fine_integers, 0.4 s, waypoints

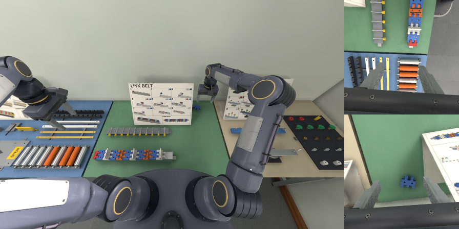R 592 -219 169, -1 0 -100, 6 100 0, 82. L 320 438 340, 0 0 -100, -100 4 0, 67. Base. Head 0 53. Camera 47 0 740, 60 0 -80, 0 -100 0
59200,-21896,16937,-982,-31303,50,8187,31986,43802,33983,21706,-22688,-51,6664,0,0,0,-3,9252

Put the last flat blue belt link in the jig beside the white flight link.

66070,-21725,10813,-4642,-31046,36,8187,31978,43832,33970,21718,-22664,-56,6664,-55,33,5,26,9231
